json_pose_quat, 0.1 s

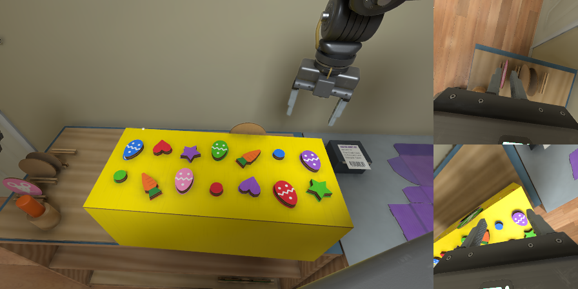R 437 -360 351, 0 -1 -100, -67 -74 0, 86. L 672 476 195, 13 38 -92, 95 -33 0, 20. Base. Head -18 47. Camera 126 -21 672, 65 -21 -73, -31 -95 0
{"right": {"position": [0.437, -0.360, 0.351], "rotation": [0.002, 0.933, -0.360, 0.002], "gripper": 0.086}, "left": {"position": [0.672, 0.476, 0.195], "rotation": [0.117, -0.796, -0.569, -0.168], "gripper": 0.020}, "base": [0.000, 0.000, 0.000], "head": [-0.316, 0.817]}

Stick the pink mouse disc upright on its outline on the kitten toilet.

{"right": {"position": [0.437, -0.365, 0.349], "rotation": [0.000, 0.933, -0.360, 0.002]}, "left": {"position": [0.674, 0.471, 0.198], "rotation": [0.119, -0.796, -0.569, -0.169]}, "base": [0.000, 0.000, -0.003]}
